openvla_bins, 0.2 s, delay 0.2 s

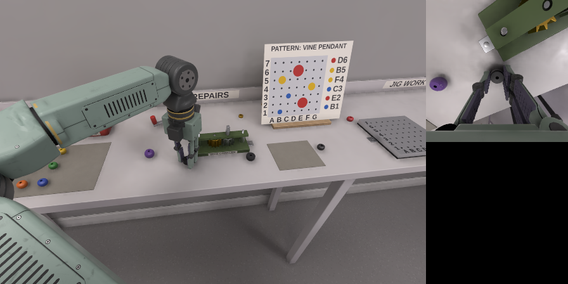R -76 46 588, 0 76 65, 92 25 -29, 25. Camera 441, 0 -76 -66

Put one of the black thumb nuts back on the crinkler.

131 106 116 127 91 97 0
